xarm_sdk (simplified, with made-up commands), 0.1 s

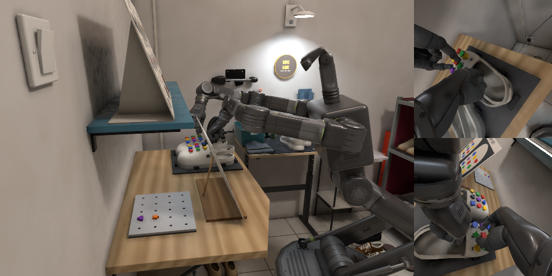R 656 -119 127, 1 5 -100, 24 97 6, 8, tips 15 30 125, 15 63 126, 6 43 74, -10 40 66, -22 39 60. L 564 -113 54, -19 12 -97, -97 11 21, 0, tips 32 -78 94, 29 -110 122, 5 -40 64, -10 -38 59, -22 -38 54. Base. Camera 458 1252 514, 11 -95 -29, -99 -11 -1
right.set_servo_cartesian([656.5, -118.5, 127.1, 176.8, 0.0, 166.2])
right.set_gripper_position(69)
right.move_thumb(15.0, 30.2, 124.6)
right.move_index(15.2, 62.7, 125.6)
right.move_middle(6.2, 43.4, 74.1)
right.move_ring(-9.9, 40.2, 66.3)
right.move_little(-21.6, 38.9, 59.8)
left.set_servo_cartesian([563.5, -112.7, 53.6, 168.0, 5.5, -97.5])
left.set_gripper_position(0)
left.move_thumb(32.3, -77.9, 93.9)
left.move_index(28.8, -109.6, 121.8)
left.move_middle(5.3, -40.2, 63.7)
left.move_ring(-10.1, -37.7, 58.8)
left.move_little(-22.1, -37.9, 54.3)
base.move(0.0, 0.0, 0.0)

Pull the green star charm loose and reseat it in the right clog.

right.set_servo_cartesian([657.6, -119.4, 122.8, 176.2, 0.4, 166.2])
right.set_gripper_position(71)
right.move_thumb(15.4, 29.8, 124.8)
right.move_index(15.1, 63.6, 125.8)
right.move_middle(6.8, 43.3, 74.5)
right.move_ring(-9.9, 39.5, 66.2)
right.move_little(-20.9, 39.0, 59.7)
left.set_servo_cartesian([562.7, -109.9, 44.2, 165.9, 6.2, -97.5])
left.move_thumb(32.2, -77.9, 93.9)
left.move_index(28.8, -110.6, 121.4)
left.move_middle(5.3, -39.8, 64.0)
left.move_ring(-10.4, -38.0, 58.9)
left.move_little(-21.9, -38.0, 54.3)
